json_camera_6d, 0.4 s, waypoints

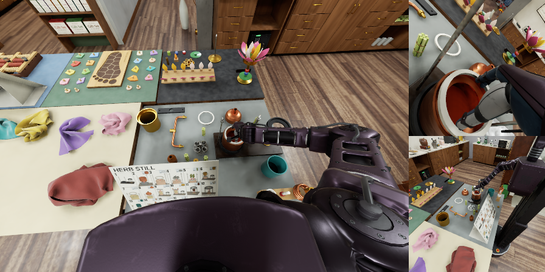R 165 -9 722, 4 47 88, -7 -88 47, 71, tips 15 1 106, 20 85 106, 5 84 106, -8 34 56, -18 32 50. Base. Camera 775, 0 -47 -88
{"arm": {"position": [0.165, -0.009, 0.722], "rotation": [-0.996, 0.085, 0.004, -0.074, -0.880, 0.469], "gripper": 0.071, "thumb": [0.015, 0.001, 0.106], "index": [0.020, 0.085, 0.106], "middle": [0.005, 0.084, 0.106], "ring": [-0.008, 0.034, 0.056], "little": [-0.018, 0.032, 0.050]}, "base": [0.000, 0.000, 0.000]}

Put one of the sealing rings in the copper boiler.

{"arm": {"position": [0.165, -0.009, 0.722], "rotation": [-0.996, 0.085, 0.004, -0.074, -0.880, 0.469], "gripper": 0.081, "thumb": [0.019, -0.038, 0.087], "index": [0.021, 0.098, 0.099], "middle": [0.002, 0.120, 0.091], "ring": [-0.009, 0.034, 0.056], "little": [-0.018, 0.032, 0.050]}, "base": [0.000, 0.000, 0.000]}
